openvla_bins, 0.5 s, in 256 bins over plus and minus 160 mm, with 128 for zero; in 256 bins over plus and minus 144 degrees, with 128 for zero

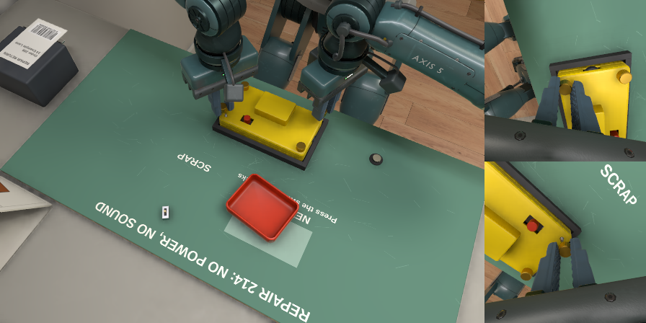R -34 -99 673, 0 48 87, -88 42 -24, 14. L 142 -92 667, 0 48 88, -77 56 -31, 15. Base. Camera 617, 0 -48 -88

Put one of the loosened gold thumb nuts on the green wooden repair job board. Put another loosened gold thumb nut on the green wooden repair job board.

103 117 133 128 151 170 0 154 139 121 128 151 170 0 128 128 128
